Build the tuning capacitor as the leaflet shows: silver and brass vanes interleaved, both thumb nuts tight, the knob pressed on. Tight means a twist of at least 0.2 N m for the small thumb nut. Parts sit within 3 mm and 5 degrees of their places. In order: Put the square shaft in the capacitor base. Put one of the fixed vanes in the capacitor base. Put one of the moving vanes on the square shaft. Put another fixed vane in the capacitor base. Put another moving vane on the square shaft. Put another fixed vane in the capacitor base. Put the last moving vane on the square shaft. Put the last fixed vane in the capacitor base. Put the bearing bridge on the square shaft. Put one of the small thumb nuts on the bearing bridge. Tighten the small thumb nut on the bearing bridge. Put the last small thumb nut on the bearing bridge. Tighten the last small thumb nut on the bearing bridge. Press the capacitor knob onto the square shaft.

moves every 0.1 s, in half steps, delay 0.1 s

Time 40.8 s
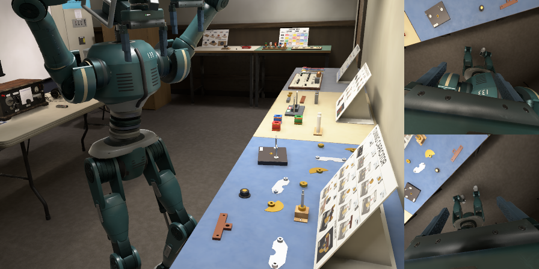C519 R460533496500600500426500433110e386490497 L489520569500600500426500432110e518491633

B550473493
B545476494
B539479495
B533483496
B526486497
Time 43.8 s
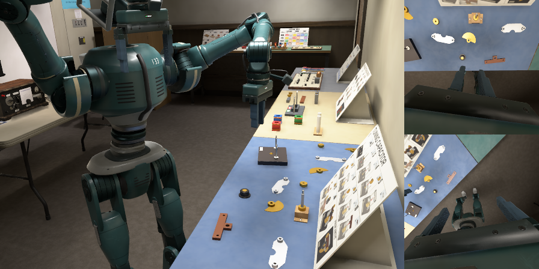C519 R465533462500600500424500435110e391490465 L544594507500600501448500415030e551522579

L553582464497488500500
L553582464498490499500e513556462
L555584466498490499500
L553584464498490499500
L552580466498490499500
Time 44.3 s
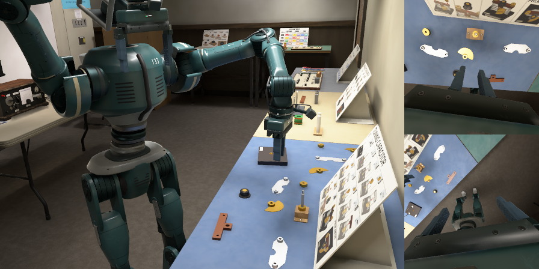C519 R465533463500600500424500435110e391490465 L557615499500600501456500410030e553536568

L545570469498490499500
L535554476497492500500
L526538482
L517522487500496500500
L508510493
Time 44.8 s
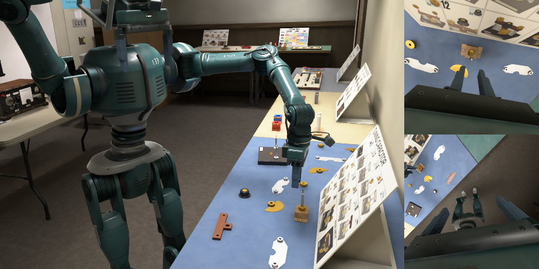C519 R465533462500600500424500435110e391490465 L567631493500600500462500408030e552546559

L502504497
L501500498498500499500
hold
hold
L500500500
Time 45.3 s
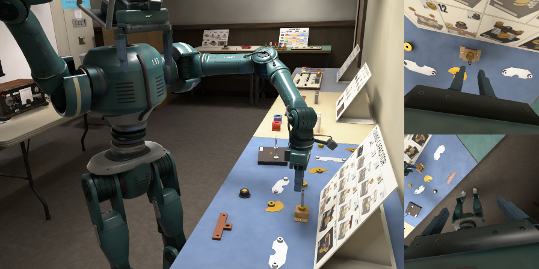C519 R465533462500600500424500435110e391490465 L568632492500600500463500407030e552547559

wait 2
L513510502500496500500
L523522502500494500500
L519536501500494500500
L510544500
L503540500
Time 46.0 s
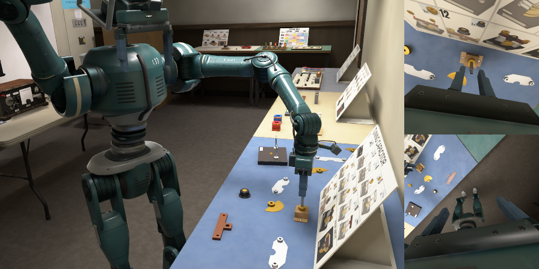C519 R465533462500600500424500435110e391490465 L572639493500600500466500406030e551552557

L501530498
L500522500
L500518500
L500510500
L500504500
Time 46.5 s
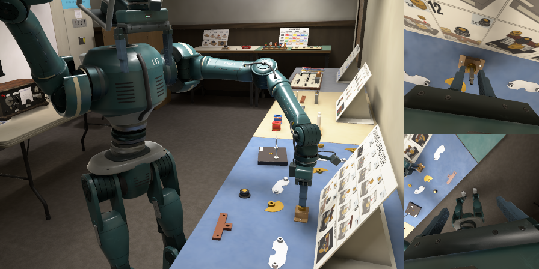C519 R465533462500600500424500435110e391490465 L572645493500600500466500406030e550556556

hold
L500500500500500500470
hold
hold
hold
hold
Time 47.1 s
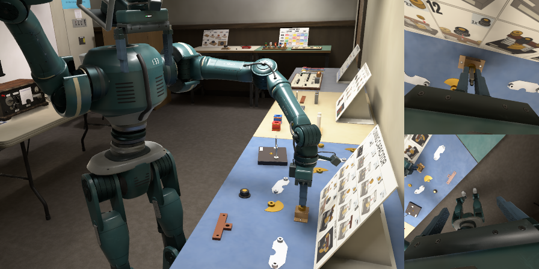C519 R465533462500600500424500435110e391490465 L572645493500600500466500406008e550556556

hold
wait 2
L500498500
L500494500
L500490500
L500488500
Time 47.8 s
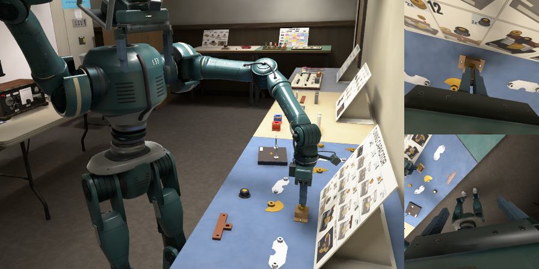C519 R465533462500600500424500435110e391490465 L572644493500600500466500406007e551555556

L500484500
L500480500
L500478500
L502476501
L500466503e502474504
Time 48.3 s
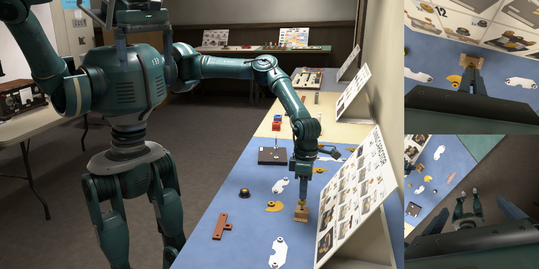C519 R465533462500600500424500435110e391490465 L572638493500600500466500406007e551552558

L497460510500494500500
L491466543502480501500
L487476579502466501500e523472584
L483484599499460502500e524484609
L482486603499456502500e518498615
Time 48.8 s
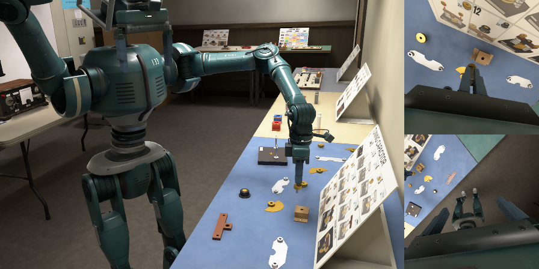C519 R465533462500600500424500435110e391491465 L569631508500600500488500401007e556544574

L482488603502456501500e508502615
L482488603502456501500
L480490602502456501500
L481490605502456501500e482522613
L482490603502456501500e473528612
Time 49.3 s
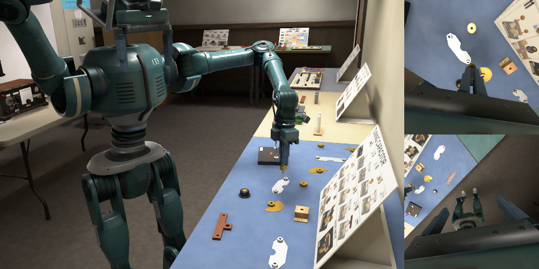C519 R465533462500600500424500435110e391490465 L563627539500600499535499406007e554546606

L484490604502456501500e462522611
L482490603502456501500e452522606
L482490603502456501500
L484490604502456501500
L486492604502456501500
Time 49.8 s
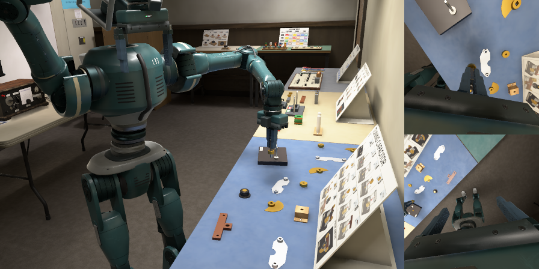C519 R465533462500600500424500435110e391490465 L557625568500600499570500429007e539554636

L494498604501454498500e413544582
L504508604501454498500
L517520599502456501500
L529530593502456501500
L532534578500462500500e456514523
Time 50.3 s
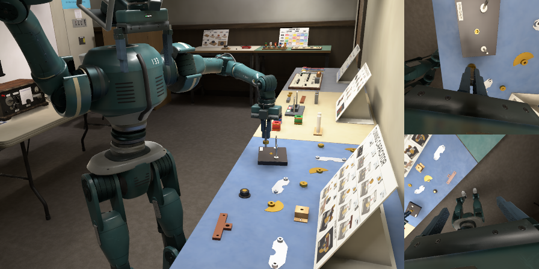C519 R465533463500600500424500435110e391490465 L560629593500600500592500461007e518562654

L533532564500470500500e473512513
L529524546500478500500e489504505
L524518532501484498500e492504504
L513512519501490498500
L506506512500494500500
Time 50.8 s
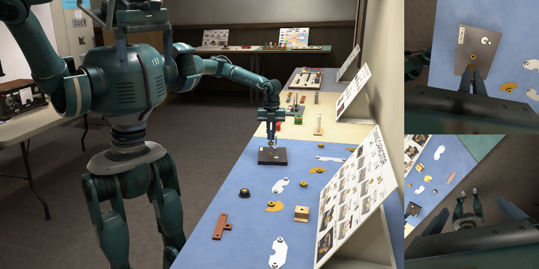C519 R465533462500600500424500435110e391491465 L566635605500600500598500481007e513564655

L504502505
hold
L500500500
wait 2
L502510504502498501500
L504520508503498500500
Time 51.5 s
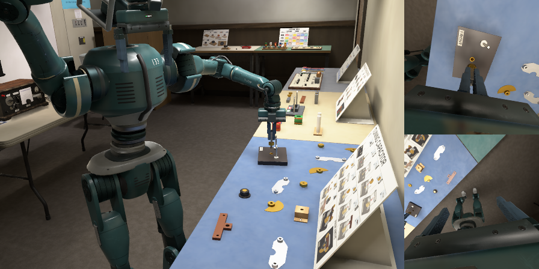C519 R465533462500600500424500435110e391490465 L567636606500600500598500482007e514564655

L502524507503500500500
L501524506
L500516503
L500508500
L500506500
